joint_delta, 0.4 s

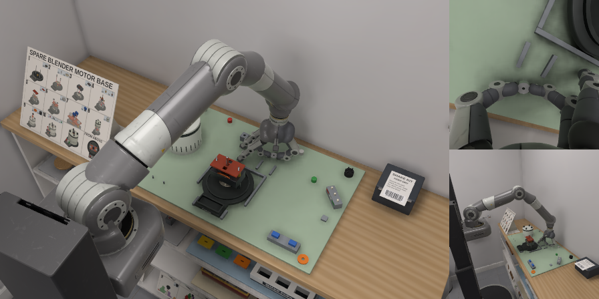R joints 19 65 5 74 -16 49 -132, 686 -169 17, -1 4 -100, -26 97 4, 18, tips 0 -23 157, 30 109 169, 0 18 159, -30 110 169. Torso joints 935. Base. Camera -338 -505 1197, 61 31 -73, 43 -90 -2

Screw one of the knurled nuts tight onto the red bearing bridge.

R494421488578518496563485t500505497i500490506m500492496r500492505 B500500500
